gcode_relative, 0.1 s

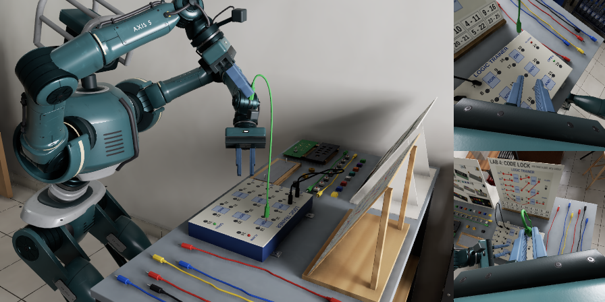R 525 -144 403, 61 13 -78, 21 -98 0, 11. L 487 5 145, 18 -62 -77, -96 -26 -2, 22. Base. Camera 742 -1000 600, -27 89 -36, 96 30 0

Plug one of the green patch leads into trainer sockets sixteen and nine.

T1 G91 G1 X-3.1 Y16.3 Z-0.1 A0.0 B0.0 C0.4 S0.4
